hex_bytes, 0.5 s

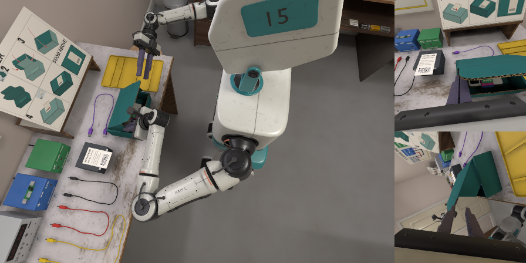R -240 801 551, -15 28 -95, 55 82 16, 32. L -305 870 314, -68 72 12, 14 -2 99, 2. Base. Camera 1792, 1 94 33, 100 -2 0

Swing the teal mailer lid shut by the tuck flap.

7C879480FA94552A65C08800800800800800800FFF800800800
